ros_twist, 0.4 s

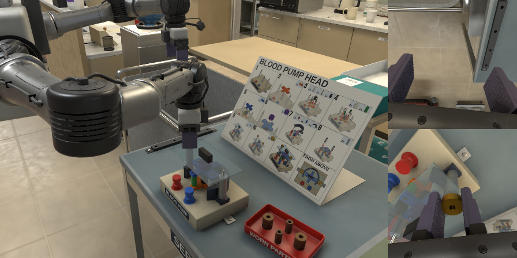R 417 -376 137, 0 0 -100, 35 94 0, 25. L 519 -8 250, 0 0 -100, 0 -100 0, 94. Base. Camera 156 -1045 563, 33 81 -48, 92 -38 -1

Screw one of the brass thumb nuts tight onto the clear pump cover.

right_twist: {linear: {x: 0.000, y: -0.001, z: 0.000}, angular: {x: 0.00, y: 0.00, z: -2.08}}
right_gripper: {position: 0.000}
left_twist: {linear: {x: 0.000, y: 0.000, z: 0.000}, angular: {x: 0.00, y: 0.00, z: 0.00}}
left_gripper: {position: 0.094}
cmd_vel: {linear: {x: 0.000, y: 0.000}, angular: {z: 0.000}}
